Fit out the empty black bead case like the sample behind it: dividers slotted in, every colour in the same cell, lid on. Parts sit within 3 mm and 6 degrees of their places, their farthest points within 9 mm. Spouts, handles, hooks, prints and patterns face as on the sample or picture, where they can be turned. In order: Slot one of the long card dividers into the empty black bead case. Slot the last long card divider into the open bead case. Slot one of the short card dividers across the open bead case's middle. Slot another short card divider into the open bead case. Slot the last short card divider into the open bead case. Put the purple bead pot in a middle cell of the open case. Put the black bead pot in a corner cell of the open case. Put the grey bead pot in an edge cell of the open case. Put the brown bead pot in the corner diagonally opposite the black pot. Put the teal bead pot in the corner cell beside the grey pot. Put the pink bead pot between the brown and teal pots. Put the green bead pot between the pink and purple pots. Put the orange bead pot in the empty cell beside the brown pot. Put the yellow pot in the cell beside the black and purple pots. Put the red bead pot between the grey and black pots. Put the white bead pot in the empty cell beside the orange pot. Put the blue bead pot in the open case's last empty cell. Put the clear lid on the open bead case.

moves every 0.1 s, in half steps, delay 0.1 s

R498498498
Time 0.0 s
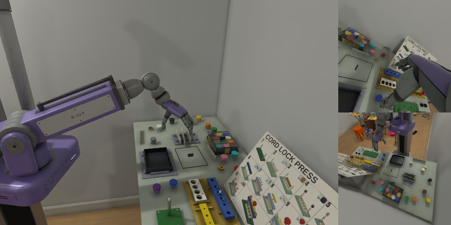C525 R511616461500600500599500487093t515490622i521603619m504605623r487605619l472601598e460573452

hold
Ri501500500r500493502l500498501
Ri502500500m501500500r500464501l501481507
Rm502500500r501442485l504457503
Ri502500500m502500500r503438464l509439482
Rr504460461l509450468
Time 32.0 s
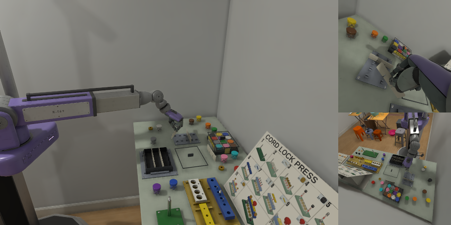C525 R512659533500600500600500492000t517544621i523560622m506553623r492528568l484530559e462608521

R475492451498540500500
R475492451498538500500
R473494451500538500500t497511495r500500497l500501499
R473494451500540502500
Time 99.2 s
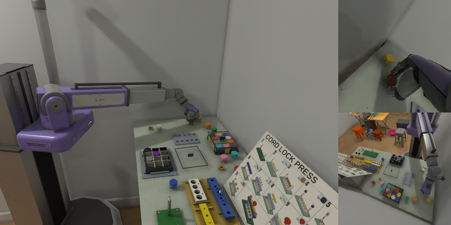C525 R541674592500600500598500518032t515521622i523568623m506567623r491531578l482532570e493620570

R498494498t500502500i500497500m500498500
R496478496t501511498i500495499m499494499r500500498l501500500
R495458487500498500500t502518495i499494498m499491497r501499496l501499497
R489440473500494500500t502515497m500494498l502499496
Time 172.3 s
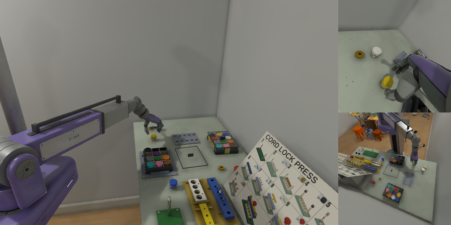C525 R480667540500600500591500542053t515513622i524581623m506581623r491532578l482532570e445614502

R502528496m500495500
R500524498i500496500m500495500
R498514498i500495500m500495500
Rt500501500i500495500m500495500
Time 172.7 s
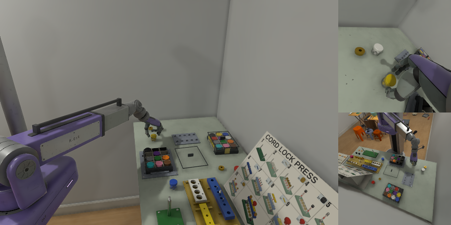C525 R480673540500600500591500542044t515517622i524578623m506576623r491532578l482532570e445619502

R500498498t500502500i500494500m500495500
Rt500503500i500494500m500495500
Rt500505500i500494500m500495500
R500498498t500505500i500494500m500495500
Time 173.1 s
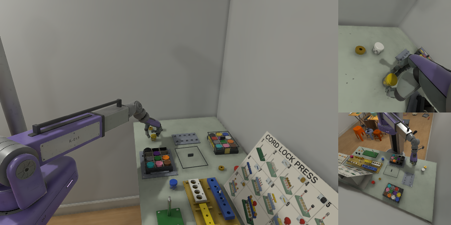C525 R480673540500600500591500542036t515519622i524571623m506570623r491532578l482532570e445619502

Rt500505500i500494500m500495500
Rt500504499i500497499m500498499
Rt501512497i499495499m500495498r500499497l501500499
R500496498t502520494i498491498m500492497r500499496l502499496
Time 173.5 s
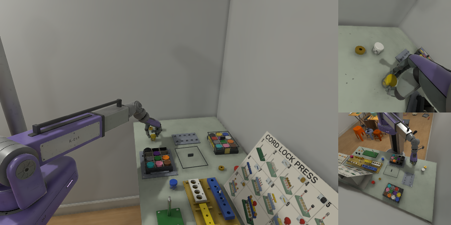C525 R480673540500600500591500542030t515521623i524567623m506566623r491532578l482532570e445619502

R501478494500498500500t502522493i498490497m500491496
R501456488500496500500t502522493i498488497m499489496r500499496l502499496
R503438474502490500500t502521494i498487497r500499496l502499496
R504430458500484500500r500499496
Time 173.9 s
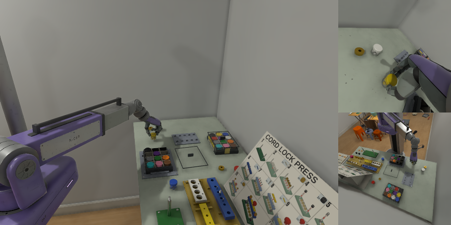C525 R480669539500600500590500543028t515523622i524567623m506566623r491531575l483531566e446616501

R506444442500478500500r500499496l501499496
R509466431500474500500r500499496
R511486417500468500500
R514494405500462500500i499488497r500499496l500500498
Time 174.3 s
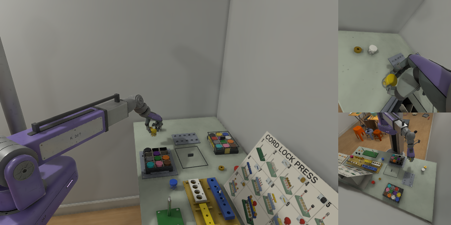C525 R482658528500600500583500556028t515523622i523566623m505566623r492529571l484530561e448607488

R515500401500462500500
R512504407500464500500r500499496l500501499
R510506427500472500500
R508504449500480500500r500500496l500501499
